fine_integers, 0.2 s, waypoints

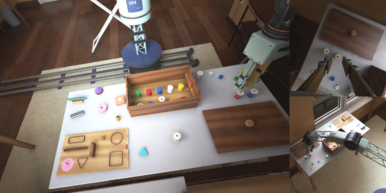R 1042 409 832, 10 2 -100, 24 -97 0, 43. Camera 1353 -26 1363, -54 -2 -84, 13 99 -10
104241,40892,83224,-31084,-3726,-1555,4261

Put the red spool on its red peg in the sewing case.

104139,40859,82972,-31041,-3578,-1462,4262
